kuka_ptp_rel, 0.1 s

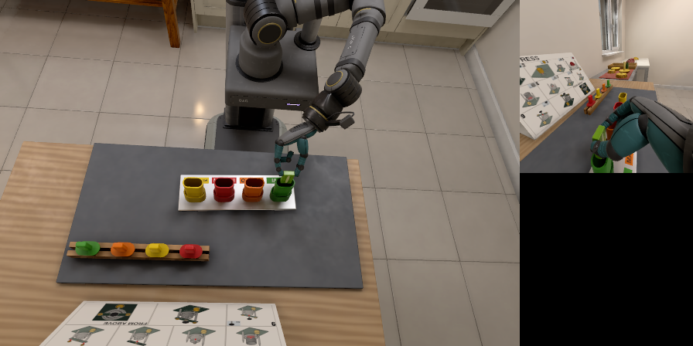R joints -104 69 -95 125 30 32 109, 488 62 151, 75 1 -66, 3 -100 2, 13, tips 12 21 105, 13 56 105, 6 37 59. Torso joints 496. Base. Camera 805 -59 782, -44 8 -90, -2 100 10

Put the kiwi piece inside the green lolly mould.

PTP_REL {A1 0.24, A2 0.48, A3 1.14, A4 0.24, A5 0.57, A6 -0.67, A7 0.51}
GRIP(0.0)
